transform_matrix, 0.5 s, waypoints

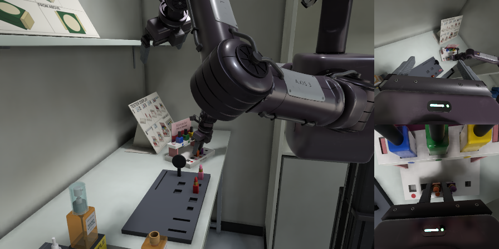R 498 -400 51, 31 -14 -94, -42 -91 0, 26. L 510 67 544, 43 -65 -62, -63 -71 31, 110. Base. Camera 265 804 559, 22 -93 -29, -97 -23 0
right matrix: 0.852 -0.420 0.313 0.498 -0.395 -0.908 -0.141 -0.400 0.343 -0.003 -0.939 0.051; gripper: 0.026
left matrix: 0.640 -0.634 0.433 0.510 -0.261 -0.710 -0.654 0.067 0.722 0.306 -0.620 0.544; gripper: 0.110
base: 0.000 0.000 0.000

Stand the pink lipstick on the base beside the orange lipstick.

right matrix: 0.855 -0.417 0.309 0.497 -0.393 -0.909 -0.140 -0.396 0.339 -0.002 -0.941 0.105
left matrix: 0.639 -0.635 0.434 0.510 -0.260 -0.710 -0.655 0.067 0.723 0.306 -0.619 0.544
